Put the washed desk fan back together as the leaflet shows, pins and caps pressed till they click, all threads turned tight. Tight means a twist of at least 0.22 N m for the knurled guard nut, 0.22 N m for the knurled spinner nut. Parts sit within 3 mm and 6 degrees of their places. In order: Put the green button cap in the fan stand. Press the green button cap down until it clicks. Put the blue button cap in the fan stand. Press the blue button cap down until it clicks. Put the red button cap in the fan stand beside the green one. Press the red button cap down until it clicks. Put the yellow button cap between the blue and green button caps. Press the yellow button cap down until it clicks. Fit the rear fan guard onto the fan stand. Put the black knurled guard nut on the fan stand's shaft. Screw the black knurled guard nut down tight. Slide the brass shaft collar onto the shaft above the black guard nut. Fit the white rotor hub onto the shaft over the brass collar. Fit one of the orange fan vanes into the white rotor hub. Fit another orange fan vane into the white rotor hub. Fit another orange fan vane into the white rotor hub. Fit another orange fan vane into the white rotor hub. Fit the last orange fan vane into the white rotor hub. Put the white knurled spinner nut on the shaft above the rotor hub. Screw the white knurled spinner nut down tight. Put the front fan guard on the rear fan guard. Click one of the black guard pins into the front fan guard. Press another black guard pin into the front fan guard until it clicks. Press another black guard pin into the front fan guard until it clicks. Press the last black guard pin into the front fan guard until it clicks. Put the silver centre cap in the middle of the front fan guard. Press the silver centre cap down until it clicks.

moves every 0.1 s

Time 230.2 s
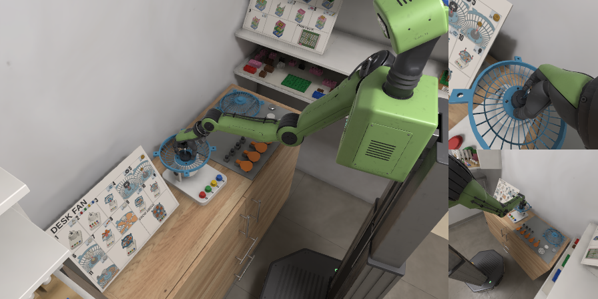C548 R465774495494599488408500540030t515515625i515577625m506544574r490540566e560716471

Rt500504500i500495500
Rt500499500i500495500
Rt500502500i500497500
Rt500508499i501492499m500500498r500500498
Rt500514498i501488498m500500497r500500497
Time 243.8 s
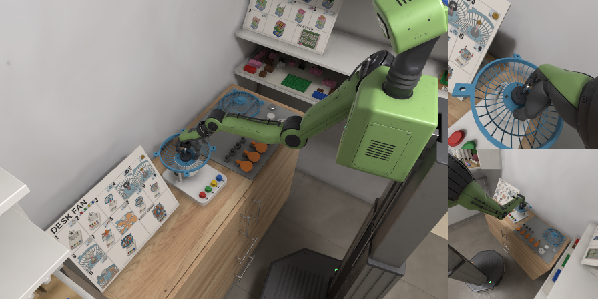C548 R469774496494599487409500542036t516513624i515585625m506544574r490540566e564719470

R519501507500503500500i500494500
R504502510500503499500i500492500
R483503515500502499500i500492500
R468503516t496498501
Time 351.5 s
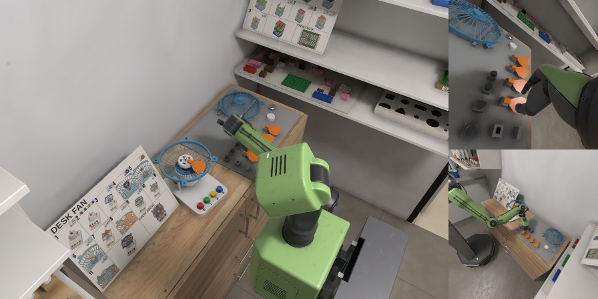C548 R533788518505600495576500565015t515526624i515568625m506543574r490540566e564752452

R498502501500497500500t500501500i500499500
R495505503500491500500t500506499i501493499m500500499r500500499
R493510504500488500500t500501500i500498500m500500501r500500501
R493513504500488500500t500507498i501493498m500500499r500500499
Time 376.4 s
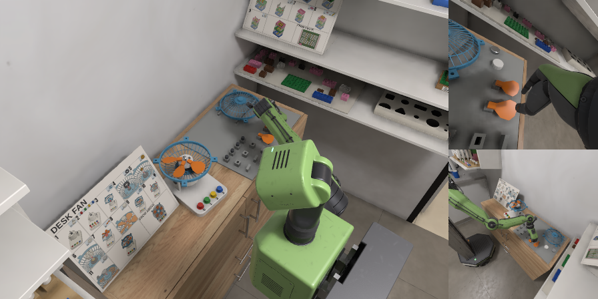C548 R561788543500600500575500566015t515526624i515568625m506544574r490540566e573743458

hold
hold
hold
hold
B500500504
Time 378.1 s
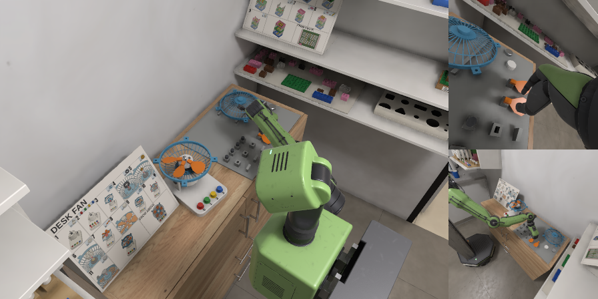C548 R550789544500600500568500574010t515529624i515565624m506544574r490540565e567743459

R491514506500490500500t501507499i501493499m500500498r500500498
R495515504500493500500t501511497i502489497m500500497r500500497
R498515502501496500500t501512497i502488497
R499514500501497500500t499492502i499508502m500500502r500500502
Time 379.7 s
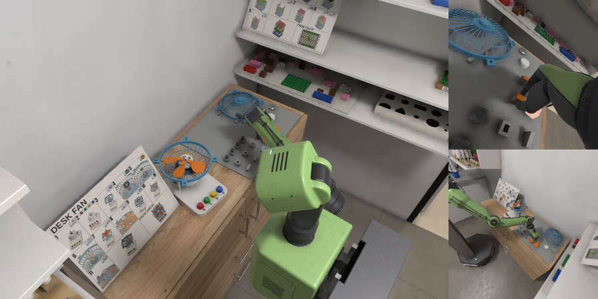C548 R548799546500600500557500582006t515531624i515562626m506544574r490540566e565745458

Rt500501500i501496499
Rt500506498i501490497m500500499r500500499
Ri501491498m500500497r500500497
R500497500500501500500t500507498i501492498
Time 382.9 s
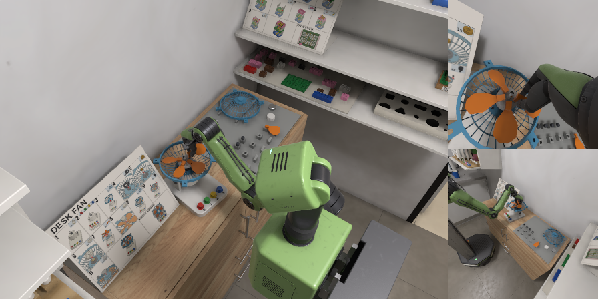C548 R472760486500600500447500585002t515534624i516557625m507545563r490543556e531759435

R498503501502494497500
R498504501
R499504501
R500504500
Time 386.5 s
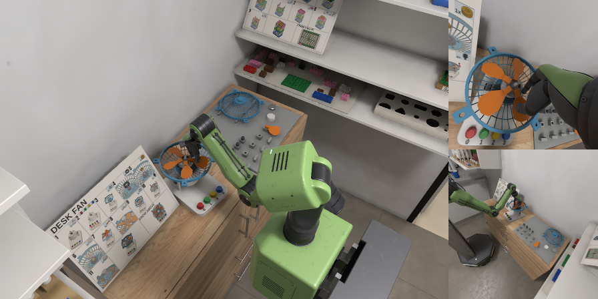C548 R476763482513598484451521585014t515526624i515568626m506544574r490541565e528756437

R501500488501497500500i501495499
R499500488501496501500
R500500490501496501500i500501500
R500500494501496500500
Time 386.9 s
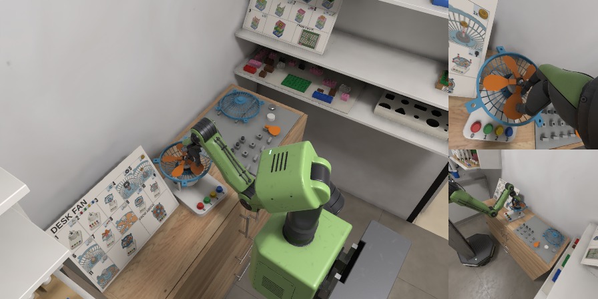C548 R476763478513598486447519583013t515526624i515565625m506544574r490541565e529758434

R500500496501497500500i500502500
R500496498502498501500
R501492500503498502500
R501488500504498502500
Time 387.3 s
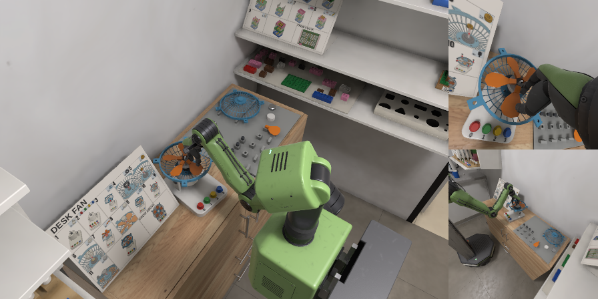C548 R476761477512599490443515581014t515526624i516567625m506544574r490541565e529759433

R502485502504498502500
R506486511504503502500
R512491523504510502500
R521502536501519501500
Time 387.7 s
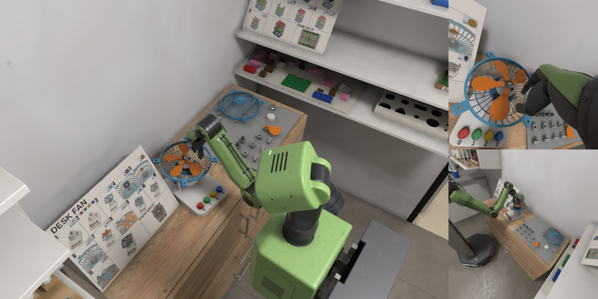C548 R480757484509599494450509586014t515526624i516567625m506544574r490541565e531758437

R528511545498526500500
R533516549497529499500
R538517549498530499500
R542515547499530499500
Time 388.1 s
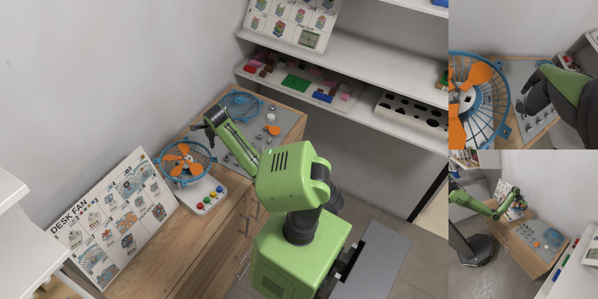C548 R492762501507599488485513598014t515526624i516567625m506544575r490541565e541753447

R545513546500530500500
R548511544502530500500
R551509542503529500500
R553506539504529500500
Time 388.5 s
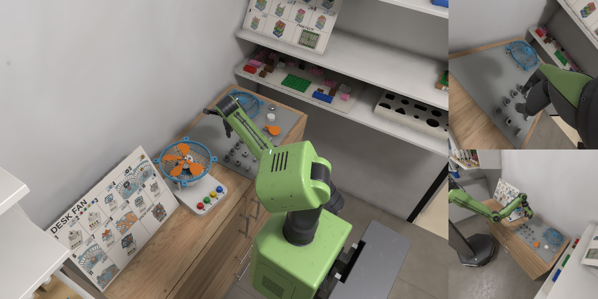C548 R514768522500599488533512594014t515526624i516567625m506544575r490541565e551748455

R554504536504528500500
R556502533505528500500
R558501531506527500500
R558501529506526500500
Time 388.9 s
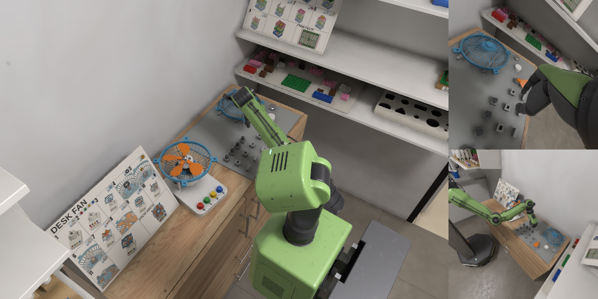C548 R537769536496600495568506573014t515526624i516567625m506544575r490541565e561741460

R557503528506523500500
R551512531506515500500
R544523533506506500500
R529534531504495500500
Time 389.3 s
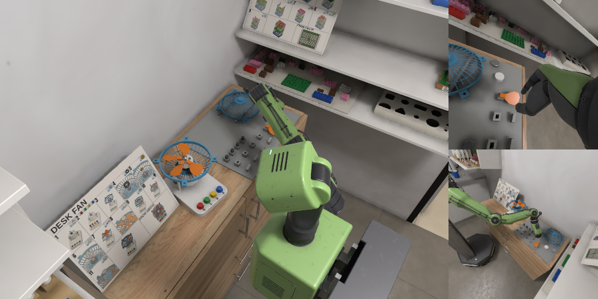C548 R556774548496600503580502560014t515526624i516567625m506544575r490541565e567735464

R515540526503487500500
R504533518502486500500
R499521511501489500500
R498510505501493500500
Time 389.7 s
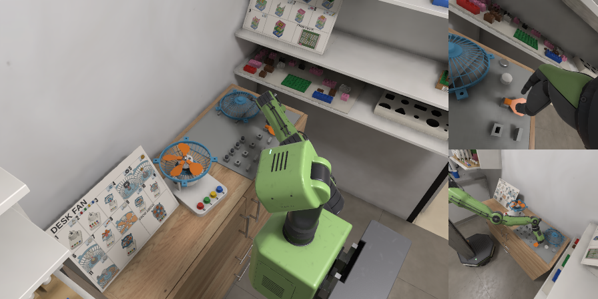C548 R560788557495600504569501572014t515526624i516567625m506544575r490541565e565733465

hold
R499500500
hold
R499500500t500499500i499501500
R496504502500498500500t500504499i500497499m500500499
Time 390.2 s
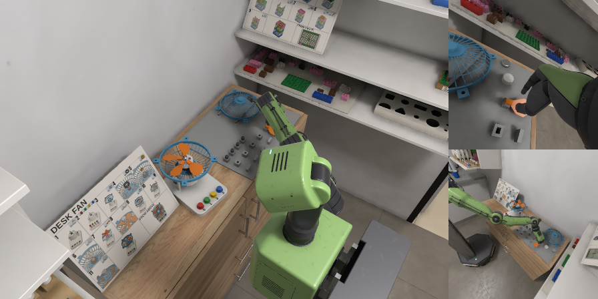C548 R560788558495600505568500573014t515526624i515567625m506544575r490541565e564733465

R494508504501495501500t500501500i499499500m500499500
R493512505501494501500t501505499i501496499m500500499
R495514503501494501500t501510498i501491498m500500497r500500497
R497515502500494500500t501515496i502486496m500500497
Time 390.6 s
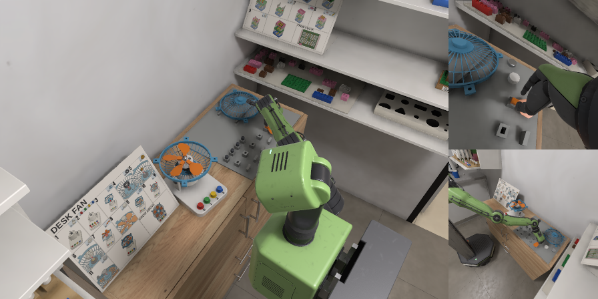C548 R557793559493600505562500578006t516532623i516562624m506544573r490541565e562733465

R499515500500495500500t499496501i499504501m500500501r500500501
R500513500500496500500
R500510500501497500500t499489503
R500506500
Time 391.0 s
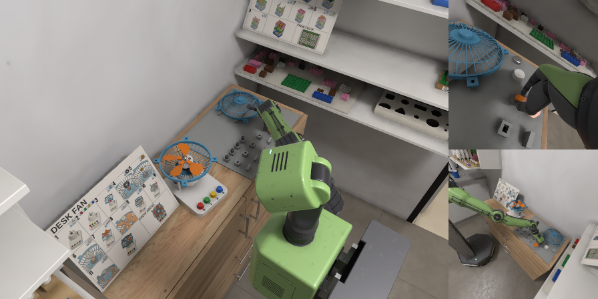C548 R557798559493600505557500582009t515530624i515564625m506544574r490541565e560732465

R500503499500499500500i500501501
R499500500
R499499500
hold
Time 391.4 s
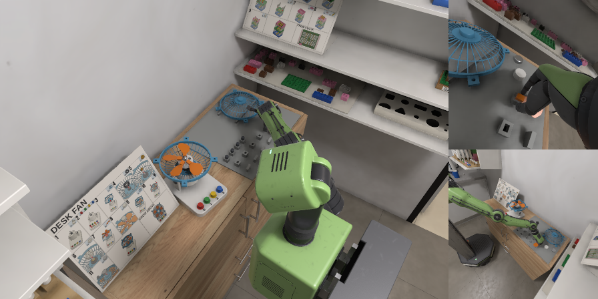C548 R557799559493600505556500583013t515527624i515566626m506544574r490541566e560732465

hold
Rt500506500i500494500
hold
Ri500493500
Ri500498499
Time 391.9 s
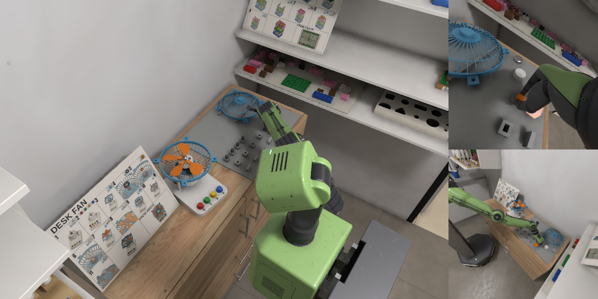C548 R557799559493600505556500583006t515532625i515562626m506544574r490541566e560732465

Rt501506498i502492497
Rt501507498i502491497m500500498r500500498
R500497500500501500500i501492498m500500497r500500497
R499491500500503500500t501506498i501492498m500500497
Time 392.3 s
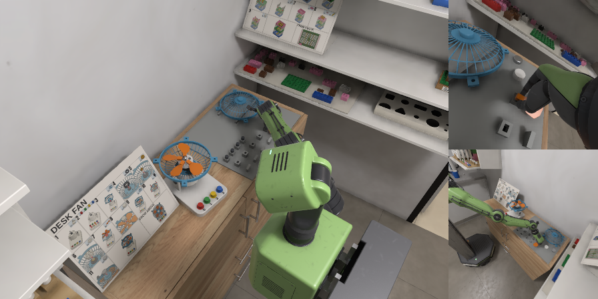C548 R557798559493600505557500582003t515534624i516559625m506544572r490541564e560732465

R498482497500507500500t501508498i501492498m500500497r500500497
R497473492499512500500t501509497i501491497m500500497r500500497
R489467484499513500500t501511497i501490497m500500497
R477463475499510500500t501512496i502489496m500500497r500501498
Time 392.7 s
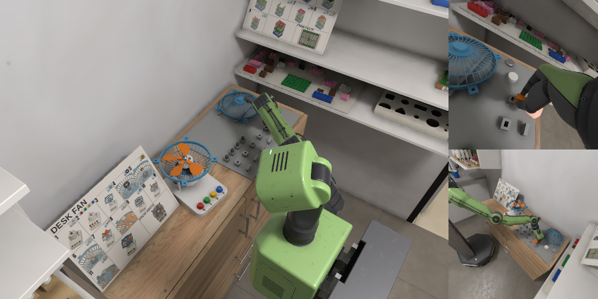C548 R554786555493600506569500572002t515534624i516558625m506544568r490541560e564735464

R462467469498503500500t501513496i502487496m500500497r500501498
R452476469497494500500t501514496i502486495m500500497r500501498
R445483471497486500500t502515495i502485494m500500497r500501498
R442487472497481500500t503516495i503484494r500501498
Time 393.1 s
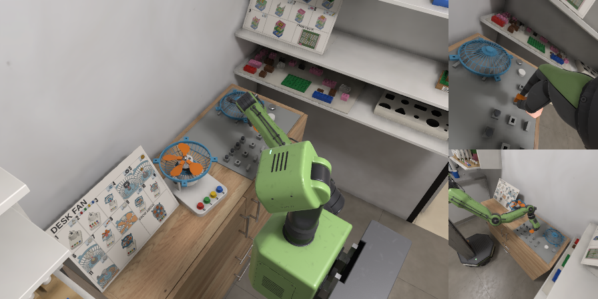C548 R536777543493600503563502577002t515534624i516558625m506544565r490542558e562742460

R443487471497479500500
R444485468498479501500m500501498r500501498
R446483466499479501500
R448482463499479501500
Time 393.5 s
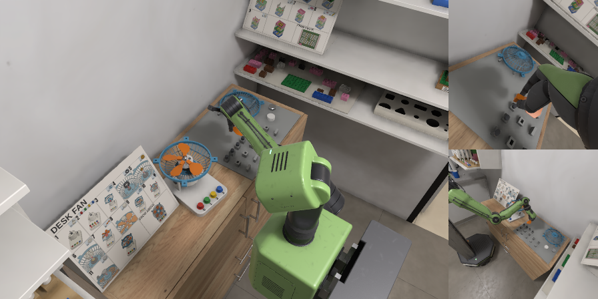C548 R511770528493600498534505594002t515534624i517558625m507545563r490543556e555747456

R451481460500478501500
R455479458500478501500
R458477455501478501500
R461475453502478501500
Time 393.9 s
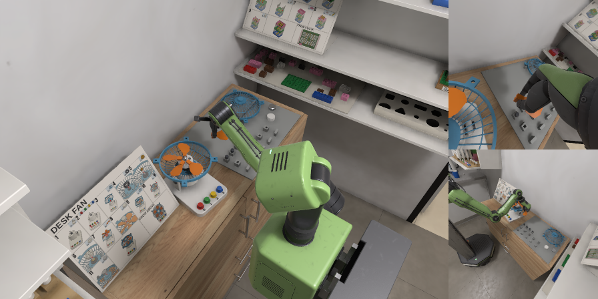C548 R493760510493600497502503600002t515534624i517558625m507545563r490543556e546752450

R465475450503478502500
R469474449503478502500
R472478452503478502500
R474486458503480501500
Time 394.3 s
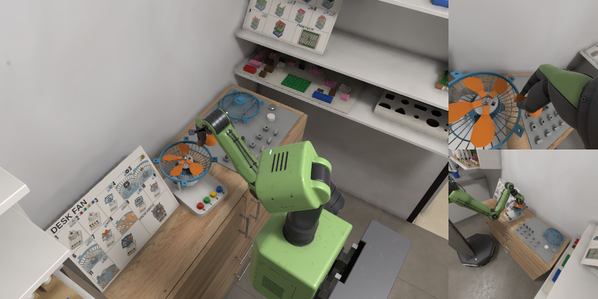C548 R481751490491600500470497595002t515534624i517558625m507545563r490543556e537756442

R476501471501485501500
R477517487498490500500
R482525499497495499500
R489523503498498499500
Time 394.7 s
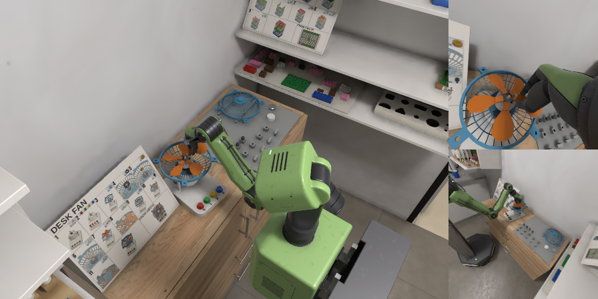C548 R473757485492600497458499591002t515534624i517558625m507545563r490543556e533759436

R496515502
R499506500
hold
hold
hold
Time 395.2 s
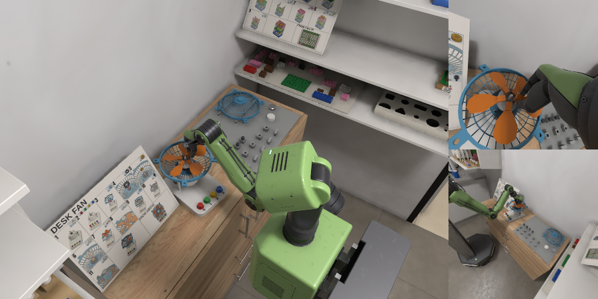C548 R472760486492600496458500591002t515534624i517558625m507545563r490543556e533760435

R500501501500499499500
R500503501500498498500
R500504501
R500504500
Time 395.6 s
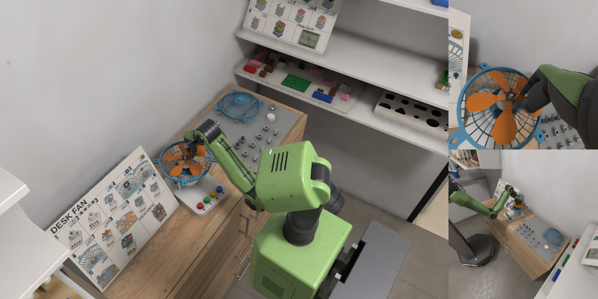C548 R472761486494600496457500590002t515534624i517558625m507545563r490543556e533760435

R500504500
R500504500
R500505500
R500505500
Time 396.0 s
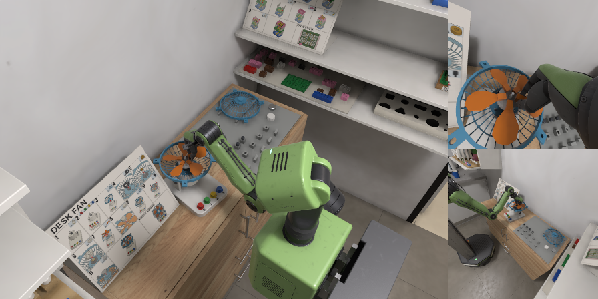C548 R472763486494600496457500590002t515534624i517558625m507545563r490543556e534761434

R500505500500499500500
R500505500
R500504500
R500503500500500500500
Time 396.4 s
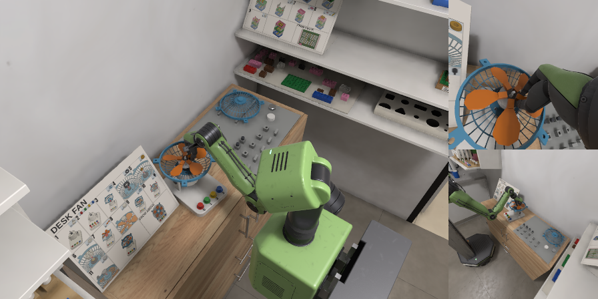C548 R472765486494600497456500590002t515534624i517558625m507545563r490543556e535762434

hold
hold
Rt502512496i501488495
Rt501504499i500496499
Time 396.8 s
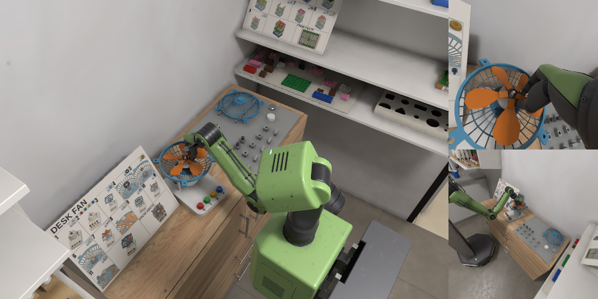C548 R472765486494600497456500590003t515534624i516558625m507545563r490543556e535762433

Rt500499500i500501500
Rt500498500i500502500
Rt500497500i500503500
Rt500496500i500504500
